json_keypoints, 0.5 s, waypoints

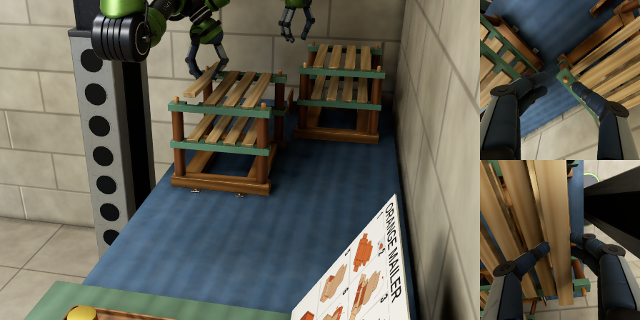R 163 -11 274, -2 0 -100, -100 4 2, 26, tips 0 -23 145, 12 21 147, -12 21 146. L 382 262 331, -1 0 -100, 72 70 0, 35, tips 0 27 146, 12 -25 146, -12 -26 147. Base. Camera 539 -1405 688, -18 89 -43, 98 20 0
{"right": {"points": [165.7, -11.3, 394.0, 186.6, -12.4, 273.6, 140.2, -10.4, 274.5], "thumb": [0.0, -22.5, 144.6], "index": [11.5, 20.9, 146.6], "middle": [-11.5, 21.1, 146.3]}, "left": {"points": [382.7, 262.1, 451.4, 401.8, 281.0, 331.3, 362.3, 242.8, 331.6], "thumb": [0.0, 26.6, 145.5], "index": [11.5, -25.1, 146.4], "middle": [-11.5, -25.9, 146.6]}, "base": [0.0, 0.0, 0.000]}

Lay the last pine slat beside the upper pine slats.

{"right": {"points": [164.5, -5.6, 382.9, 177.1, -5.1, 262.5, 145.2, -4.7, 263.4], "thumb": [0.0, -7.8, 139.5], "index": [11.5, 7.8, 141.9], "middle": [-11.5, 8.0, 142.1]}, "left": {"points": [382.9, 261.6, 451.5, 401.9, 280.5, 331.4, 362.6, 242.5, 331.6], "thumb": [0.0, 26.5, 145.6], "index": [11.5, -25.3, 146.3], "middle": [-11.5, -25.2, 146.5]}, "base": [0.0, -0.1, 0.000]}
